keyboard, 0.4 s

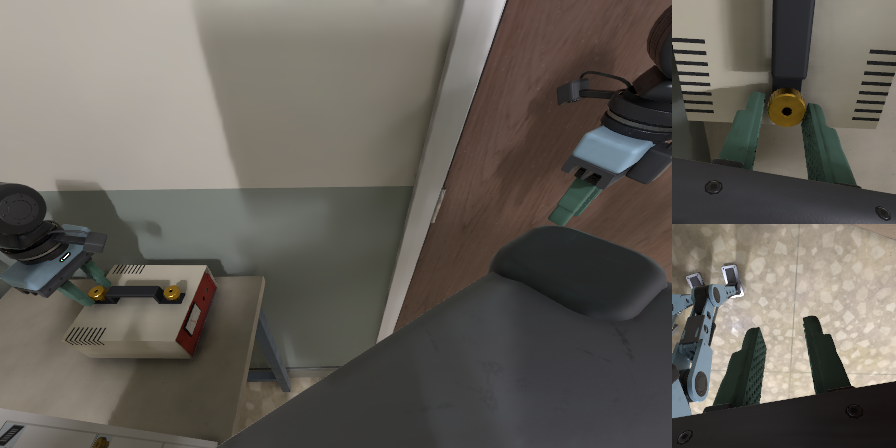R 327 255 284, 0 100 0, 85 0 52, 30. L -455 448 275, 0 100 0, -18 0 -98, 30. Base. Camera 565, 0 70 71, 100 0 0

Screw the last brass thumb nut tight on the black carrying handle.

L> d2 r1 s3 q49
